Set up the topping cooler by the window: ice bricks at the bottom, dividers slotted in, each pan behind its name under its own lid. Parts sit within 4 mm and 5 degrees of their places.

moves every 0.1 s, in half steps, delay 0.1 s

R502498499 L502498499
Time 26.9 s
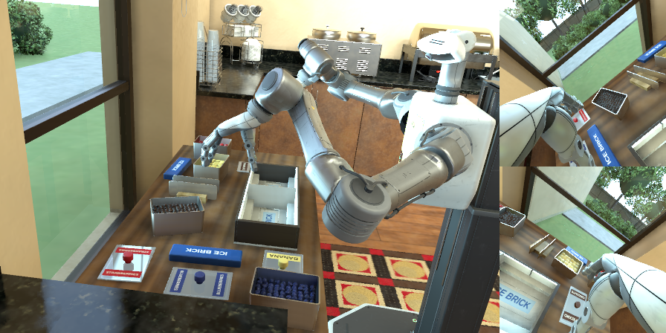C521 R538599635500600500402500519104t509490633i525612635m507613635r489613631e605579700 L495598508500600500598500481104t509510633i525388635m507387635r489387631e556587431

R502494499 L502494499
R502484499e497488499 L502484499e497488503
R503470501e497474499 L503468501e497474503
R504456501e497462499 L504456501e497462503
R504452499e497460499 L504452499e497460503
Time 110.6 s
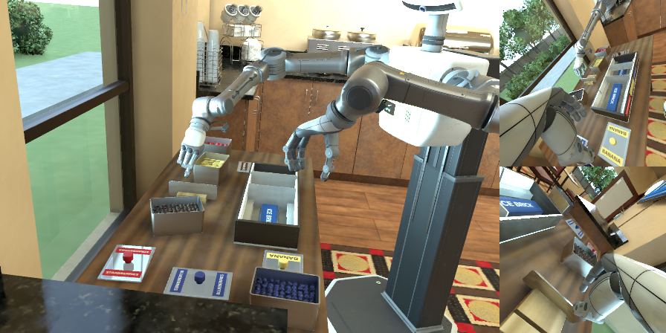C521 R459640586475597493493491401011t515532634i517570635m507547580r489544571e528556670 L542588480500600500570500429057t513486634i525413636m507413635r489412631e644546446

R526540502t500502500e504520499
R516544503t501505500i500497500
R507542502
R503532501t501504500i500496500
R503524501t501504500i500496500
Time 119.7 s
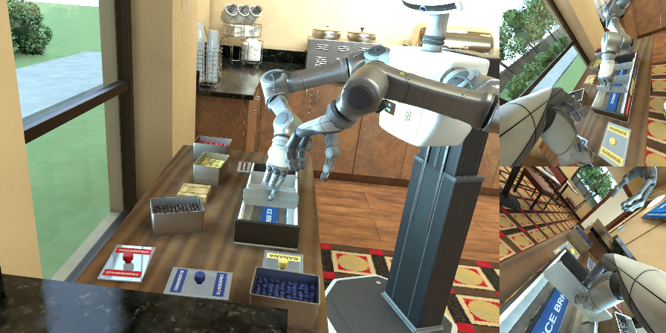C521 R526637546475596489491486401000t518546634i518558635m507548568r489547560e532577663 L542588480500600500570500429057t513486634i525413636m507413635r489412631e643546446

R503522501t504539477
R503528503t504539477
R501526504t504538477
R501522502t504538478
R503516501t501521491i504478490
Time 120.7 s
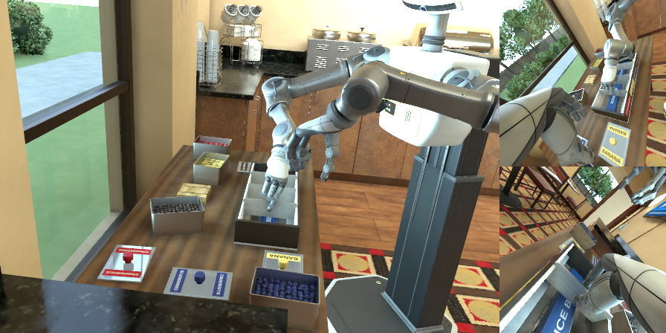C521 R526646545475596489491486401000t517543634i518560635m507548568r489547560e534584663 L542588480500600500570500429057t513486634i525413636m507413635r489412631e643546446

Rt499495500i500504500m500500501
Rt498490500i499508500m500500502r500498505
Ri499508500m500499508
Rt499496500i499504500m500499505r500499506
R501490502t500499501i500500501m500497505r500499506
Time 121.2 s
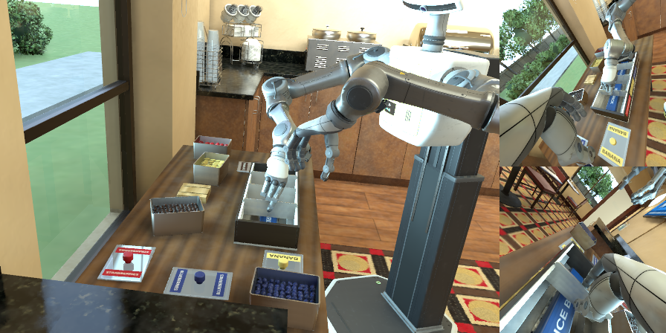C521 R526646545475596489491486401006t516535633i517567635m507548571r489545564e534584663 L542588480500600500570500429057t513486634i525413636m507413635r489412631e643546446

R501478502m499498504
R501460502r500499503e487464498
R503440503r500499502
R503430503m500501502
R503428501
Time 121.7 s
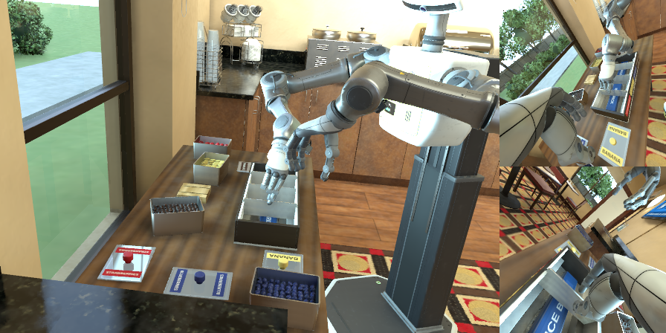C521 R526638545475596488491486401006t516534634i517567636m507545577r489544571e532577663 L542588480500600500570500429057t513486634i525413636m507413635r489412631e643546446

R501438502
R501456504m500501501
R503474501m500501501
R501488502m500501501
hold
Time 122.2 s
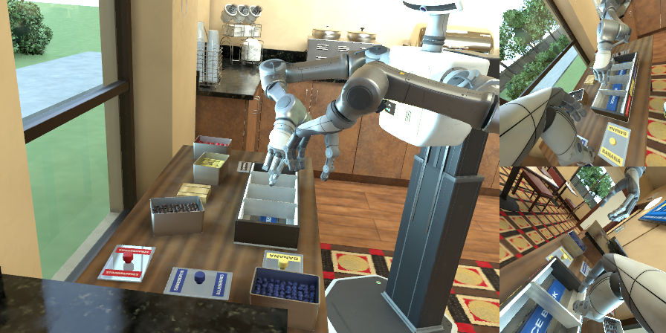C521 R526624546475596489491486401007t516534634i517567636m507546579r489543571e529567663 L542588480500600500570500429057t513486634i525413636m507413635r489412631e643546446

hold
hold
Rt500498500i499504500m500500501
Rt497482502i499525499m499504511r500500506
Rt493457499i501551492m498530536r498510528
Rt492443489i507563480m497566537r496548548
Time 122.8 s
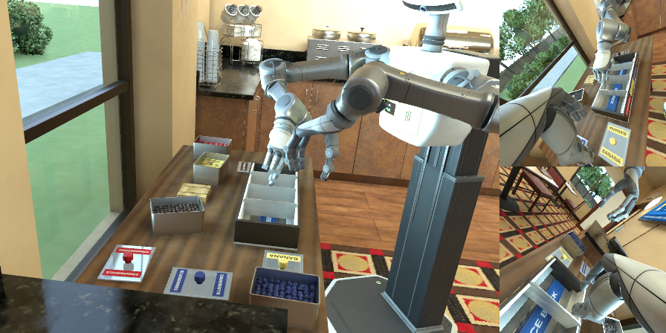C521 R526624545475596489491486401016t515529635i516575636m507548583r489543573e529566663 L542588480500600500570500429057t513486634i525413636m507413635r489412631e643546446

Rt494450481i506544480m499582517r499590532
Rt496467481i506521487m502559499r500585506
Ri503510492r503550488
Rm502513495r502518490
hold
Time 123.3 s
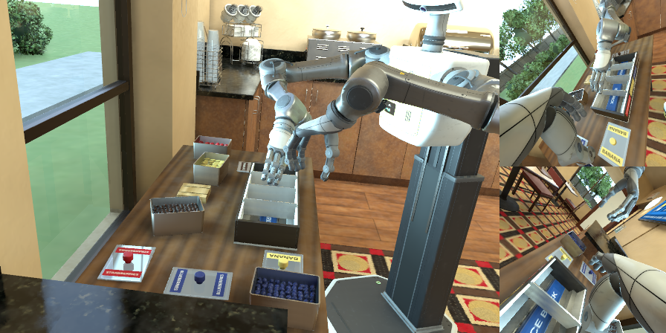C521 R526624545475596489491486401104t506464619i524639615m506635616r487637612e529566663 L542588480500600500570500429057t513486634i525413636m507413635r489412631e643546446

Rt500499498
Rm500502499
R499498511t500501501i500496504m500497504r500496504
R492500528t501505504i500493507m500493507r500492507
R481502551501500497500t501508507i500490509m500490509r500490509e502482544
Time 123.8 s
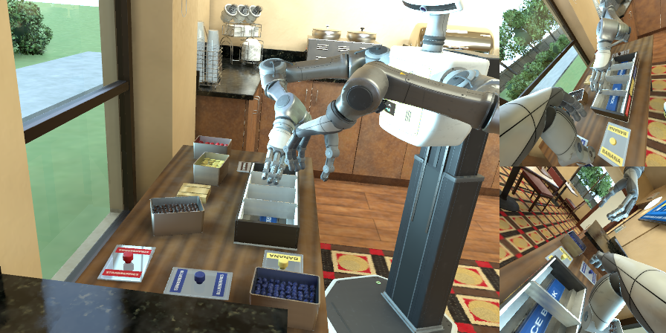C521 R525624546475596489491486401104t506461615i525641613m507642613r489642609e529566664 L542588480500600500570500429057t513486634i525413636m507413635r489412631e643546446

R472502575501500496500t501511509i500489509m500489509r500489509e506474561
R467502591501502496500t501511508i500489509m500489509r500489509e511472578
R465504598501502496500t501510505i500489508m500489508r500489508
R464506601503502495500t501509504i500495504m500495504r500496503
R462504599503502495500i500495503m500496503r500496503
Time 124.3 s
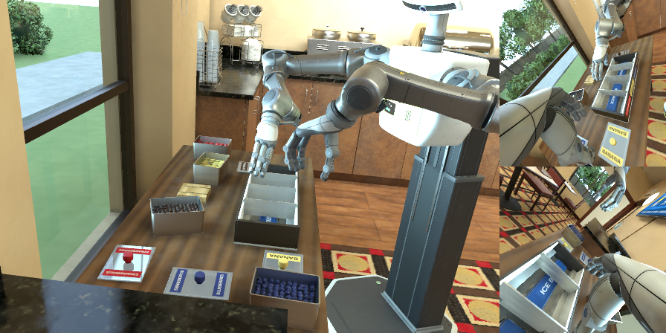C521 R517625569478597489490487401104t507477626i525623628m507624629r489624625e532560683 L542588480500600500570500429057t513486634i525413636m507413635r489412631e643546446

R462504599503502495500t500503501i500498501m500498500
R464504601503502495500t498507502i500488504m500492502
R464504601502502493500t500496498i500499501m500499501
R462504601t500498498e524432540
R462504599503502495500e520424527
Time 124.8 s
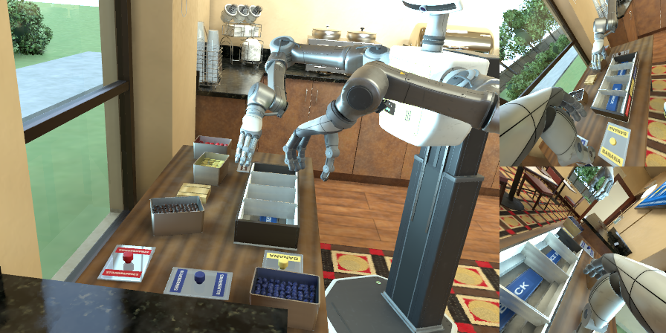C521 R506626596483598491488489401104t508482629i525617632m507619631r489621627e540549703 L542588480500600500570500429057t513486634i525413636m507413635r489412631e643546446

R463504599504502494500t500501500e518418517
R468504587503500495500e509420497
R477502565e501420477
R479500549504502499500e498452482
R482502546503502497500e511512520
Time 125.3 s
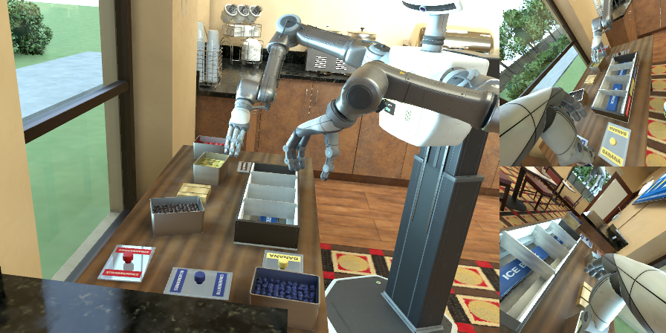C521 R497628619486599492487490401104t508482628i525620631m507620631r489621627e544528707 L542588480500600500570500429057t513486634i525413636m507413635r489412631e643546446

R484502554503502495500e520536540
R477504575503500495500e525538544
R468504593503500495500
R465504598503502495500
R463504599501502496500
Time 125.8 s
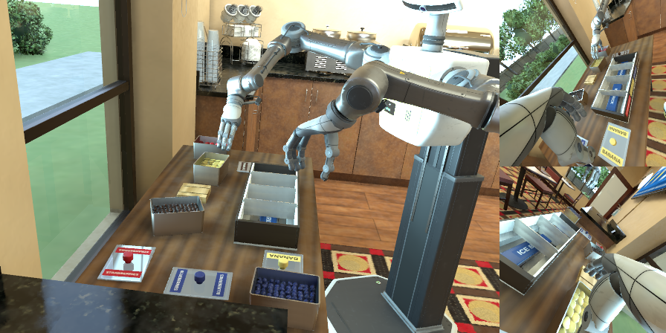C521 R490629639490599494485492401104t508482628i525620631m507621631r489621627e551535717 L542588480500600500570500429057t513486634i525413636m507413635r489412631e643546446

R463504599501502496500
R463504599503502495500
R463504599503500495500
R463504599503502495500e495522497
R463504599503502495500e486522490
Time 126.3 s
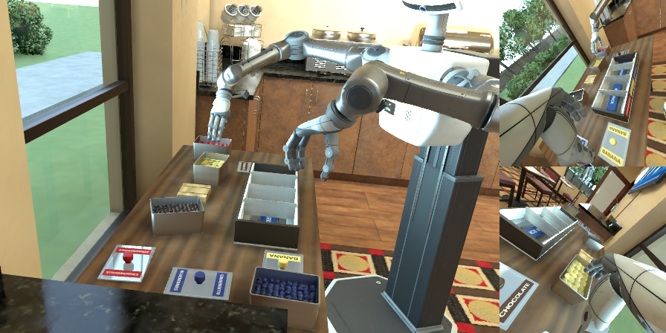C521 R479630666494600495483494402104t508482628i525620631m507621631r489621627e556543724 L542588480500600500570500429057t513486634i525413636m507413635r489412631e643546446

R463504597503502495500e484526484
R465504592503502495500e478530480
R470504580e476530472
R480504559503502497500e477522474
R487500536
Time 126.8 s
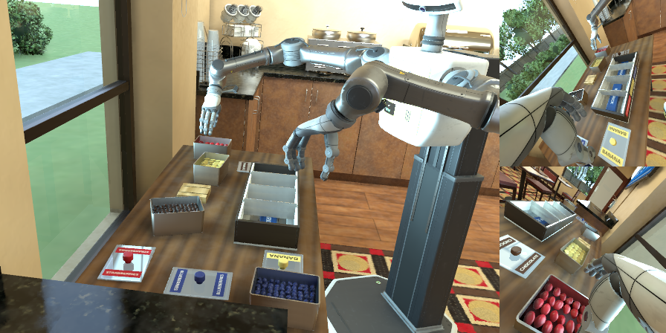C521 R470632689498600495482495402104t508482628i525620631m507621631r489621627e553550720 L542588481500600500570500429057t513486634i525413636m507413635r489412631e643546446

R495498516
hold
hold
hold
hold
hold
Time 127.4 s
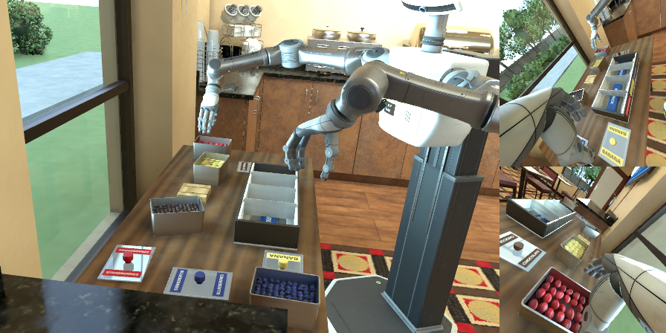C521 R469632694499600496481496402104t508482628i525620631m507621631r489621627e551551719 L542588480500600500570500429057t513486634i525413636m507413635r489412631e643546446

hold
R503496497
hold
hold
R509508497
R516522492
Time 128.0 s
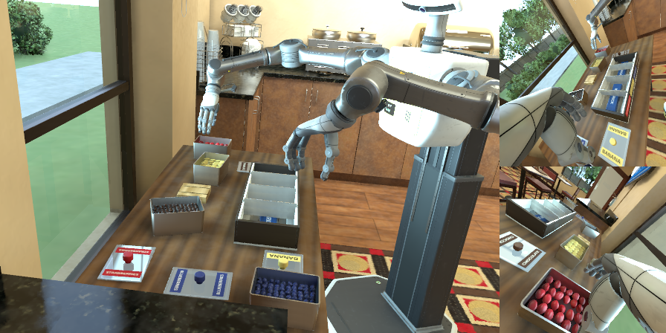C521 R469632694499600496481496402104t508482628i525620631m507621631r489621627e551551719 L542588480500600500570500429057t513486634i525413636m507413635r489412631e643546446

R522534490
R524540490500498500500
R517542494
R508538497
R504532499
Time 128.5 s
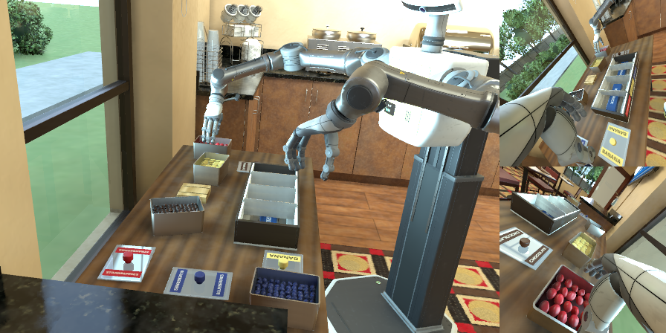C521 R473643692500600497482497402104t508482628i525620631m507621631r489621627e553555720 L542588480500600500570500429057t513486634i525413636m507413635r489412631e643546446

R502522499
R504510499
hold
R503498501
Rt500501501i500497501m500497501r500498501
Rt500504503i500494503m500494503r500495503
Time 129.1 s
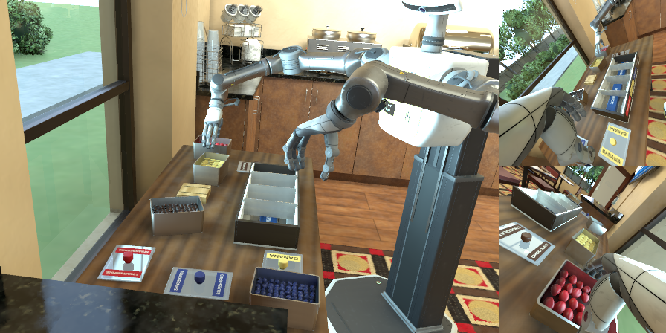C521 R473647692500600497482497402104t508482628i525620631m507621631r489621627e552559719 L542588480500600500570500429057t513486634i525413636m507413635r489412631e643546446

Rt501505503r500495503
R502496499t501505503i500496503m500495503r500495503
Rt501505502i500496502m500495501r500495502
Rt501504502i500496502m500495501r500494501
Rt501505502i501500500m500496500r500495500
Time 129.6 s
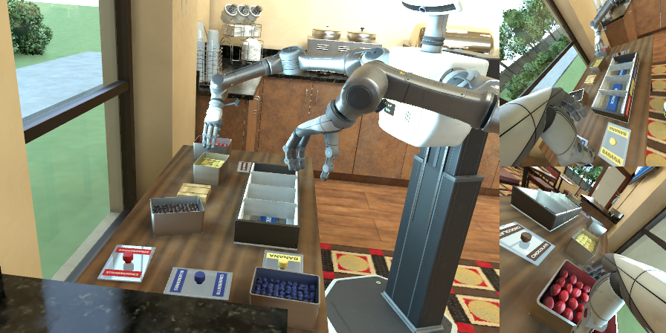C521 R473647692500600497482497402104t508488632i525614634m507613635r489614631e552559719 L542588480500600500570500429057t513486634i525413636m507413635r489412631e643546446

Rm500494500r500495500
Rt500501500i500499500m500499500r500499500
Rt500518504i499488504m500495501r500497501
Rt501537504i499479505m500490501r500494501
Rt502552501i499472504m500486500r500492501
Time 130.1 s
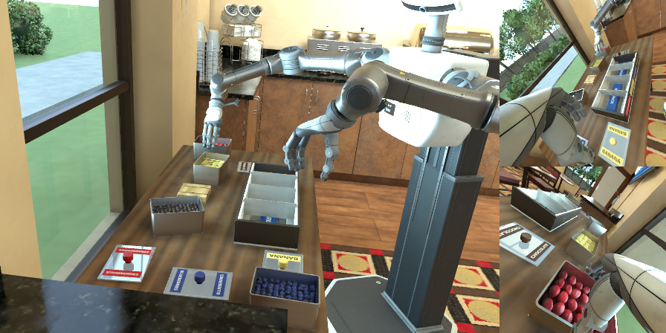C521 R473647692500600496482496402104t509489633i525613635m506609635r489610631e552558719 L542588480500600500570500429057t513486634i525413636m507413635r489412631e643546446

Rt502550500i499473504m500486500
Rt501549500i499472504m500485500
Rt501547500r500491502
Rt501547500
Rt501547500i498473504
R502498499t501547500
R503482497t501547500
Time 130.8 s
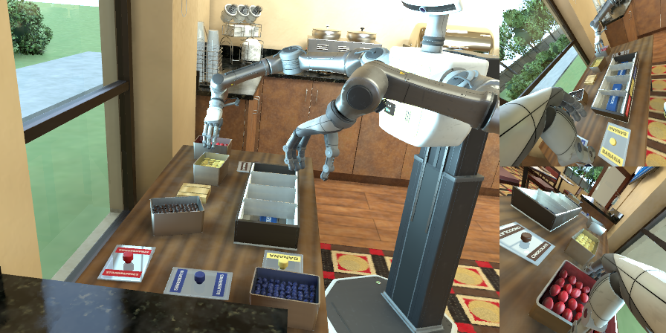C521 R473647692500600497482497402100t509493634i525611635m507609635r489610631e552558719 L542588480500600500570500429057t513486634i525413636m507413635r489412631e643546446

R503464491t501547500e503472503
R509440472t501547500r500492501e505452509
R519422449t501547500
R526418432t500547500
R529424423t500547500
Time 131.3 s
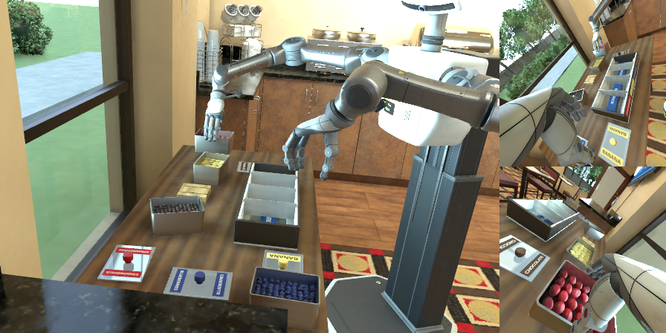C521 R476635684500600497482497402100t509493634i525611635m507609635r489610631e554549722 L542588481500600500570500429057t513486634i525413636m507413635r489412631e643546446

R529436416t500547500
R530448412t500547500e499466496
R532462407498498501500t500547500e490474489
R535472402t500547500e486478484
R536480399t500547500
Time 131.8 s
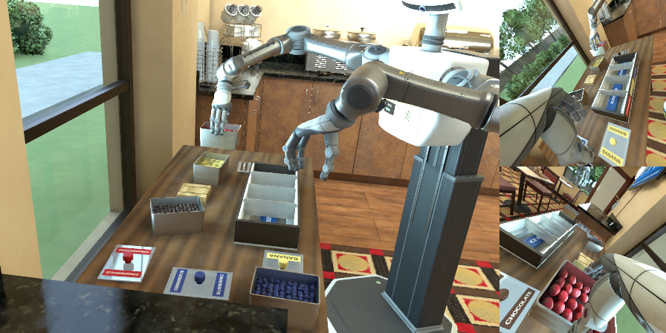C521 R484622660500600497482497402100t509493634i525611635m507609635r489610631e557538724 L542588480500600500570500429057t513486634i525413636m507413635r489412631e643546446

R536482399t500547500
R537486401500498500500t500547500
R535488402t500547500e468486462
R536490399t500547500e464486455
R536490399t500547500i499474504m499484500e465484453
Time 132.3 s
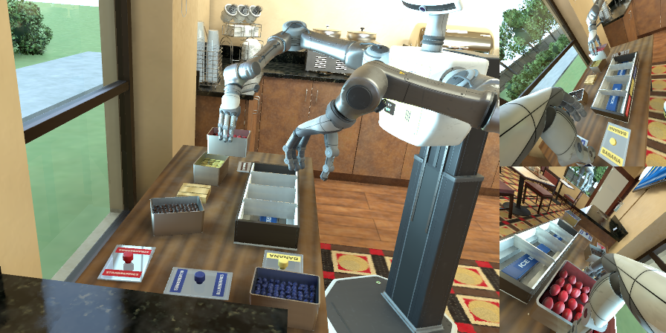C521 R492619632500600497483497401100t509493634i525611635m507609635r489610631e551533717 L542588480500600500570500429057t513486634i525413636m507413635r489412631e643546446

R537492401t500547500r500491501e463486447
R535492402t499547500e461490441
R535492402498498501500t499547500e462492437
R535494402t499547500
R537494401t499547500
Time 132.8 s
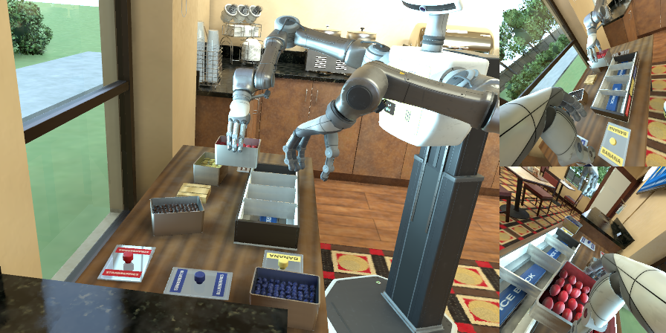C521 R502618604500600497484497401100t509493634i525611635m507609635r489610631e541529703 L542588480500600500570500429057t513486634i525413636m507413635r489412631e643546446

R537492401t499547500
R535492404t499547500
R535494402t499547500
R535494402498498501500t499547500
R535492402t499547500e475522420
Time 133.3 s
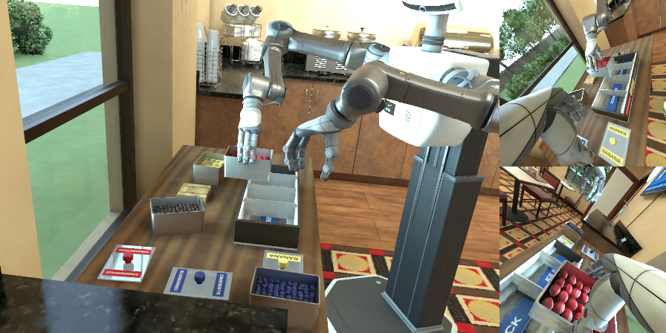C521 R511618576500600497485497401100t509493634i525611635m507609635r489610631e533533685 L542588480500600500570500429057t513486634i525413636m507413635r489412631e643546446

R535492404t499547500e479522418
R535492404t499547500e483524417
R533492404t499547500e488522413
R533492404t499547500e492520408
R533492409t498547500e497514410
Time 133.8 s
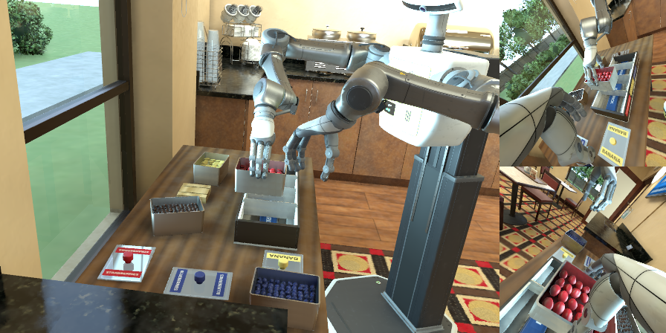C521 R519617551500600497485497401100t509493634i525611635m507609635r489610631e527539662 L542588480500600500570500429057t513486634i525413636m507413635r489412631e643546446

R529492416499498503500t498547500
R522494440t498547500
R515492463t498546500
R508492485t498546500
Rt498546500m500484500r500490502
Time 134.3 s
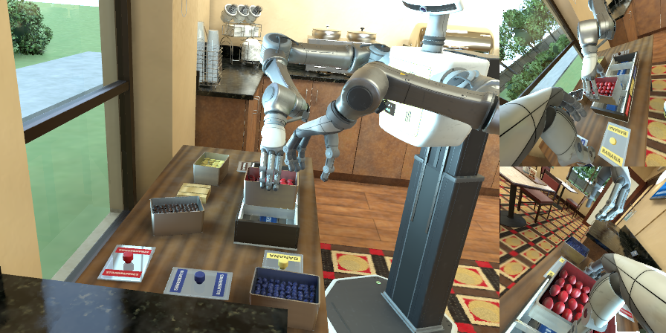C521 R526617531500600497486497401100t509493634i525611635m507609635r489610631e527542644 L542588480500600500570500429057t513486634i525413636m507413635r489412631e643546446

Rt498546500
Rt498546500
Rt498547500r500491501
Rt498547500
Rt498546500
Rt498546500
Rt498546500
R502494506t498546500
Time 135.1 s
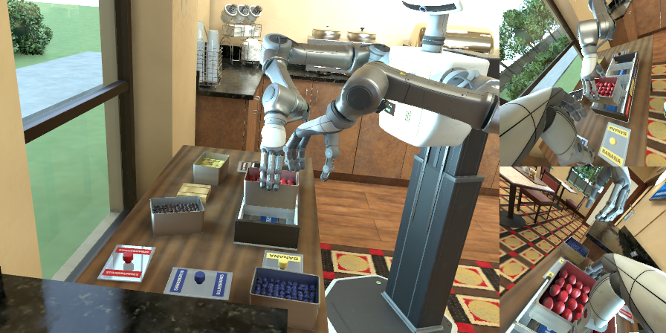C521 R526617531500600497486497401100t509493634i525611635m507609635r489610631e527542643 L542588480500600500570500429057t513486634i525413636m507413635r489412631e643546446

Rt498546500i499475504
Rt497546500
Rt497546500
Rt497546500
R503502503t497546500
R503520503t497546500
R503532503498500501500t497546500
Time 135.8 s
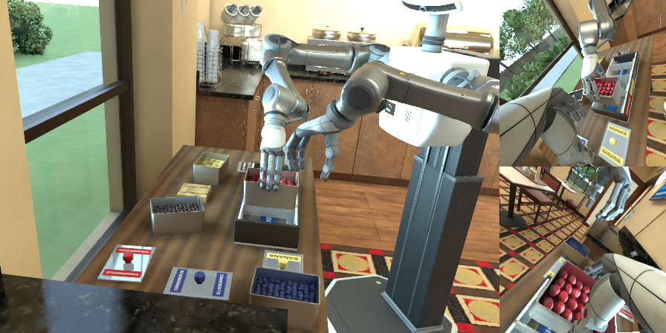C521 R526618531499600497486497401100t509493634i525611635m507609635r489610631e527543643 L542588480500600500570500429057t513486634i525413636m507413635r489412631e643546446

R503534503t497546500
R503532503t497546500
R503530503t497546500
R503530503t497546500
R503530501t497546500
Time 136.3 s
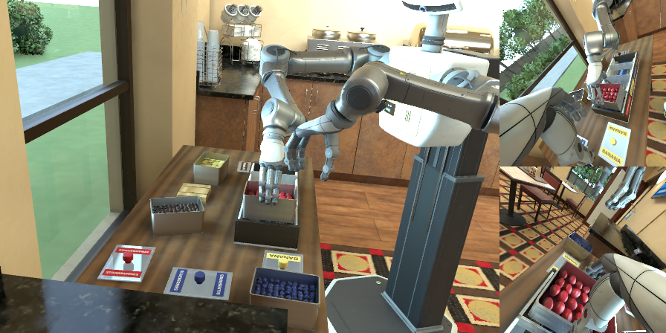C521 R526627531500600496486496401100t509493634i525611635m507609635r489610631e527552643 L542588480500600500570500429057t513486634i525413636m507413635r489412631e643546446

R503528503t497546500e503520489
R501522504t497546500
R501518504t497546500
R503516503t497546500
R503512501t498525503i499486503m500491501r500495501
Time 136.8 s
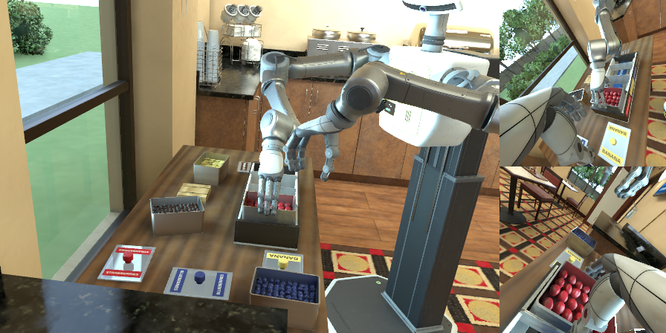C521 R526636531500600496486496401100t509493634i525611635m507609635r489610631e528558642 L542588480500600500570500429057t513486634i525413636m507413635r489412631e643546446

Rt500502500i500499500m500499500r500499500
R501496504t500500501i500501500m500501500r500501500
Rt500500501m500501500r500501500
Ri500501500m500501500r500501500
R503496503t500501500m500501500r500501500
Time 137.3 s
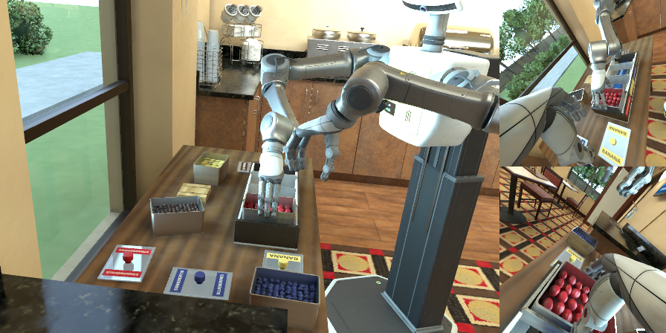C521 R526638531499600496486496401104t509490633i525613635m507610635r489611631e528560642 L542588480500600500570500429057t513486634i525413636m507413635r489412631e643546446

R503494503t500498499i500503498m500505499r500505499
R501492502t499492496i500508495m500509496r500509496
R501492502t499492495i500512492
Rt500496497i500510494r499504498
Ri500500498m499501499
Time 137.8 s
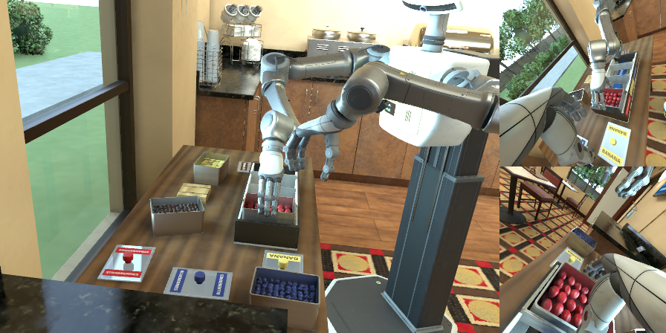C521 R526636531499600496486496401104t508483629i525622630m507619632r489620628e528559642 L542588480500600500570500429057t513486634i525413636m507413635r489412631e643546446

Ri500496502
hold
R503488503
R503470503
R496458514500506500500t500499500i500501500m500501500r500501499
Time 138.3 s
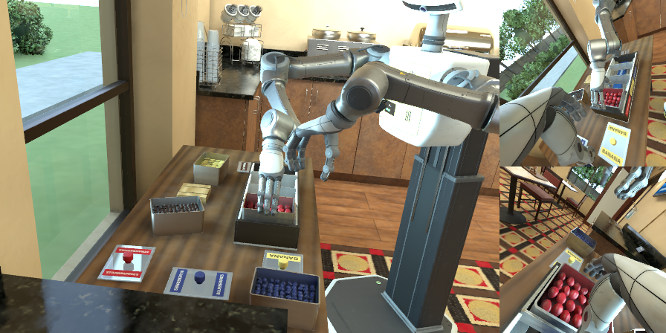C521 R526635531499600496486496401104t508483629i525619631m506620631r489620628e528558643 L542588480500600500570500429057t513486634i525413636m507413635r489412631e643546446

R487456538500516500500
R476464561500526500500
R467482577500532500500e498504570
R465496584499536498500e502514569
R465500585500538500500e505516572
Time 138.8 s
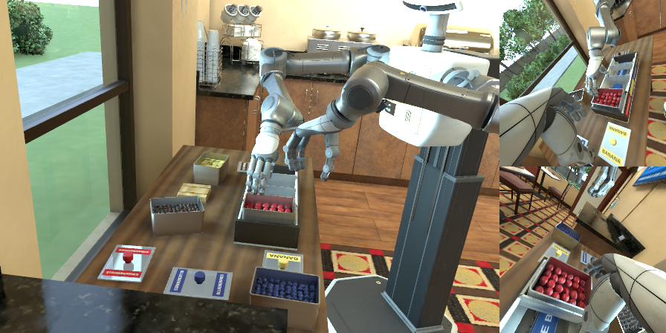C521 R519627545498600496465496406104t508483629i525620631m506620631r488621627e527555655 L542588480500600500570500429057t513486634i525413636m507413635r489412631e643546446

R465502585502538499500
R463502584502538499500
R463500584500536500500
R467500583500536500500
R471500571502532499500
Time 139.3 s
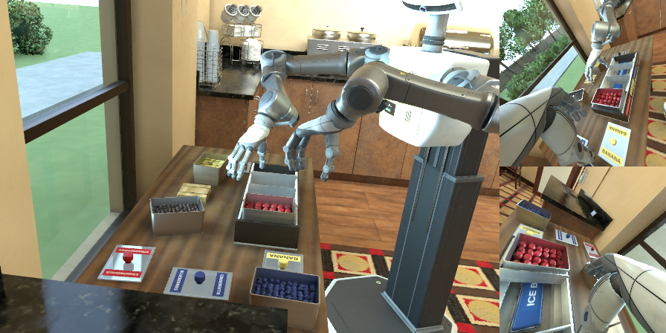C521 R509627568497600496434496425104t508482629i525620631m506620631r488621627e530560675 L542588480500600500570500429057t513486634i525413636m507413635r489412631e643546446

R479502549503522501500
R484502535503514501500e504500513
R490500527500512500500e503496509
R488500534500514500500e505500515
R478504554500522500500e510502528
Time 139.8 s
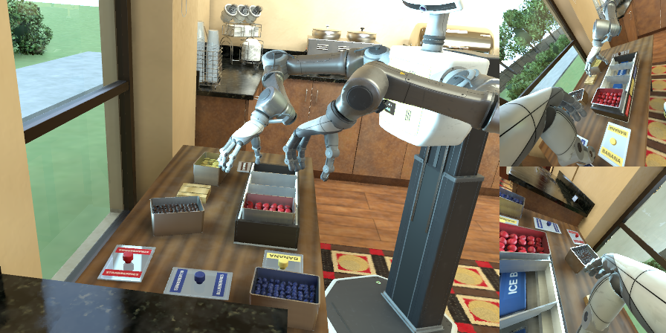C521 R504628580497600497421496439104t508482629i525620631m506620631r488621627e532561684 L542588480500600500570500429057t513486634i525413636m507413635r489412631e643546446

R469504572500532500500e514504535
R466504581500536500500e516500541
R465504584500536500500
R463506586502538499500
R463504586502538499500
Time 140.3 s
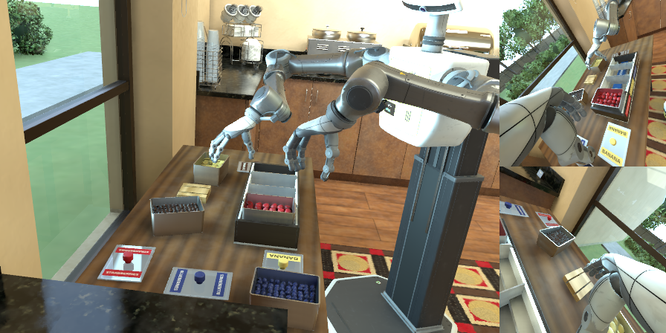C521 R494629600497600498406496466104t508482629i525620631m506620631r488621627e536561695 L542588480500600500570500429057t513486634i525413636m507413635r489412631e643546446

R463506584501538502500
R463506584501538502500e516498528
R463506584500538500500e511490521
R465504584500536500500
R466504581502536499500
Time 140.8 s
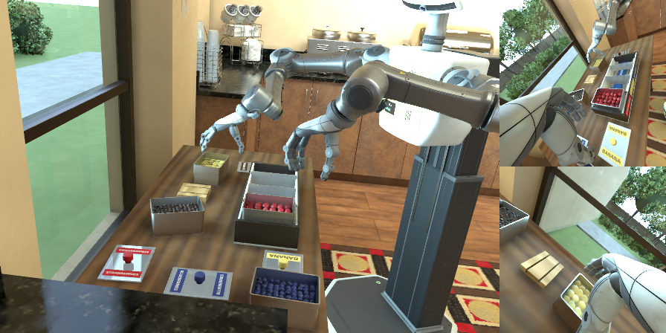C521 R484631623497600499400497502104t508482629i525620631m506620631r488621627e541560704 L542588480500600500570500429057t513486634i525413636m507413635r489412631e643546446

R469502572503532501500
R479502551501522502500
R489502531500514500500
R496500514
R499498504
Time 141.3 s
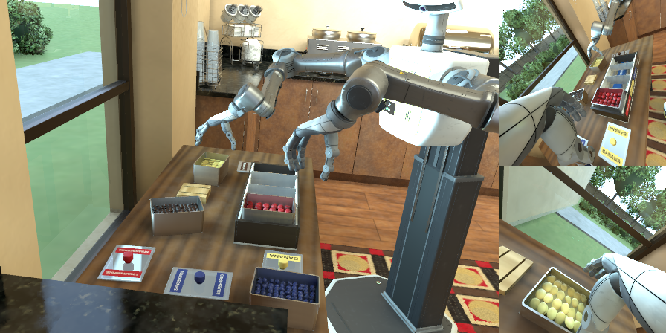C521 R477632637497600500403497524104t508482629i525620631m506620631r488621627e544560709 L542588480500600500570500429057t513486634i525413636m507413635r489412631e643546446

hold
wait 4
R501498497
hold
hold
hold
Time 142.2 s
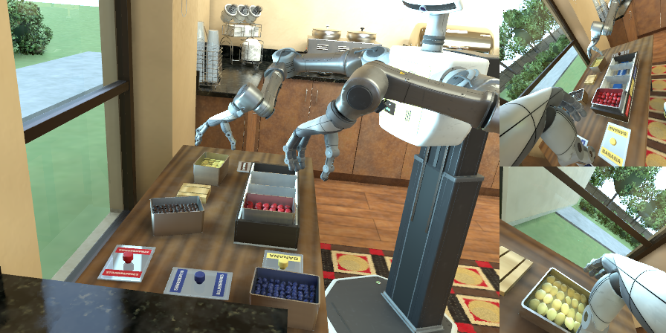C521 R477632637497600501403497524104t508482629i525620631m506620631r488621627e544560709 L542588480500600500570500429057t513486634i525413636m507413635r489412631e643546446

R499510496
R496522487
R492534482e487524473
R491542480e485526467
R496544487
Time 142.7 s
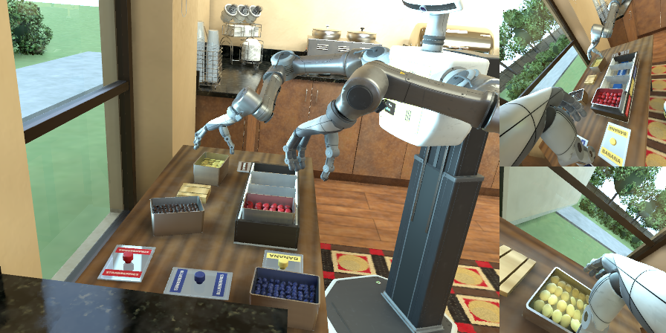C521 R476637634497600501403497524104t508482629i525620631m506620631r488621627e543564705 L542588480500600500570500429057t513486634i525413636m507413635r489412631e643546446

R499540496501502502500
R503532501
R501522502
R503512501
hold
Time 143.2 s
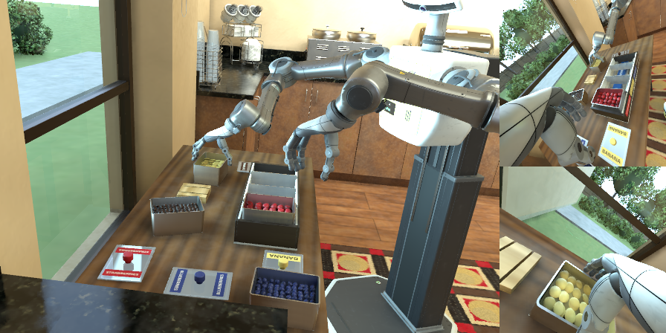C521 R475647633497600501403496525104t508482629i525620631m506620631r488621627e542570702 L542588480500600500570500429057t513486634i525413636m507413635r489412631e643546446

hold
Rt500502501i500496502m500497501r500498501
Rt501505503i500493504m500494503r500495503
Ri500493504r500495503
Rt500504503i500493503m500495503r500495503
Rt500504502i500498501m500495502r500495502
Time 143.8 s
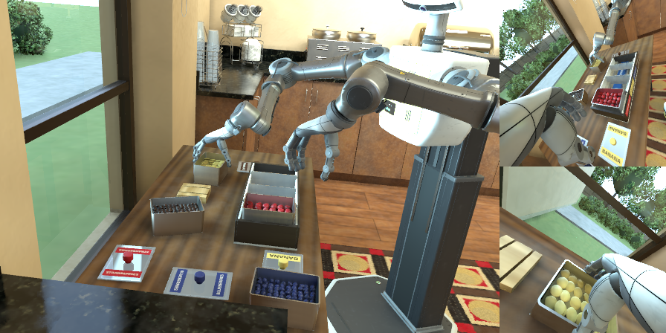C521 R475647632496600501403496524104t508485631i525616633m506616633r489618629e542570702 L542588480500600500570500429057t513486634i525413636m507413635r489412631e643546446

Rt501504502m500495501r500494501
Rt500502501m500495500r500495501
Rm500496500r500495500
Rt500509502i499494502m500499500r500499500
Rt501529505i499484504m500494501r500497501
